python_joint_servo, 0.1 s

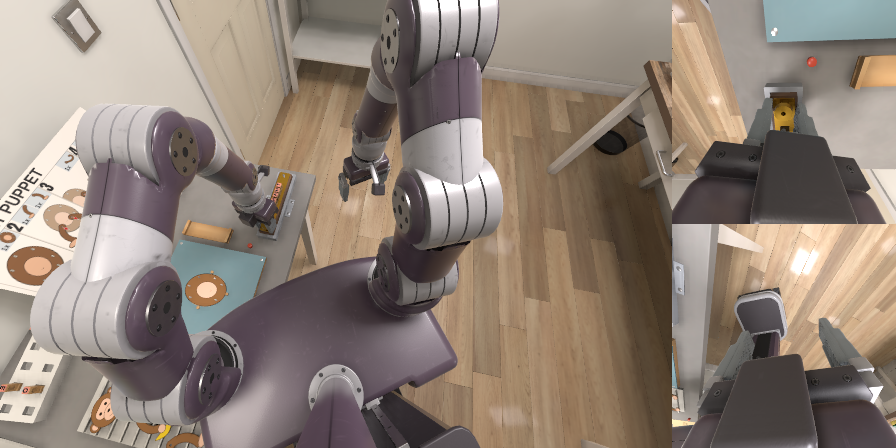R joints 12 10 28 122 0 20 -12, 332 -247 124, 0 0 -100, 0 -100 0, 94. L joints -27 27 36 97 3 22 156, 372 23 53, -3 -1 -100, 74 67 -3, 33. Torso joints 769. Base. Camera -3 -25 762, 38 -17 -91, -40 -92 0
right.servo_j([0.210, 0.181, 0.482, 2.136, -0.002, 0.343, -0.208])
right.gripper.move(0.094)
left.servo_j([-0.473, 0.464, 0.620, 1.696, 0.059, 0.379, 2.726])
left.gripper.move(0.033)
torso.move(0.769)
base.move(0.000, 0.000, 0.000)

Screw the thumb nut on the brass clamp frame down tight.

left.servo_j([-0.479, 0.468, 0.617, 1.696, 0.040, 0.377, 2.854])
